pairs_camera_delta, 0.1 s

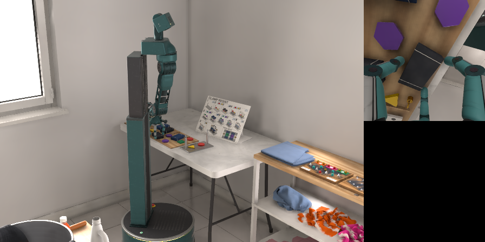R -197 104 3632, 1 95 31, -88 15 -44, 96, tips 0 -56 152, 49 28 152, -48 28 152. Base. Camera 1288, 0 -95 -32

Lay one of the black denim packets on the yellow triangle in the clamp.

position x=+0 y=+0 z=+0 grip=-17 thumb thumb_x=+0 thumb_y=+11 thumb_z=+0 index index_x=-9 index_y=-5 index_z=+0 middle middle_x=+9 middle_y=-5 middle_z=+0 | base forward=+0 left=+0 turn_left=+0.0
